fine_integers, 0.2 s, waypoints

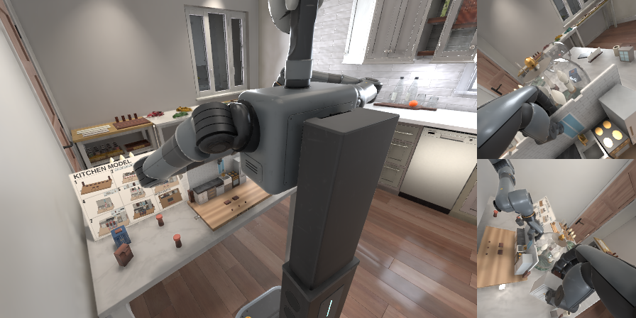R 506 -251 1246, 1 0 -100, 53 85 1, 27, tips 17 23 123, 26 70 125, 6 63 123, -14 43 56. L 527 42 1044, 7 -1 -100, -99 -10 -7, 0, tips 16 -39 123, 24 -55 125, 6 -54 124, -13 -42 57. Base. Camera -347 388 1524, 79 -42 -45, -49 -87 -5
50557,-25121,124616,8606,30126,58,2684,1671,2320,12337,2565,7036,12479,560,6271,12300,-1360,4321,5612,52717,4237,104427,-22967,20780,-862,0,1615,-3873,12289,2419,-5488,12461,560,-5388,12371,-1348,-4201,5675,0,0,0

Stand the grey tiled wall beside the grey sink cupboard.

50968,-25026,124481,8614,30157,28,1211,1933,4013,11941,2467,5559,12084,560,5912,12152,-1340,4331,5614,52579,4778,102128,-23084,20818,-461,0,2143,-7043,10644,2219,-3689,11667,560,-3896,11611,-1324,-4123,5719,0,0,0
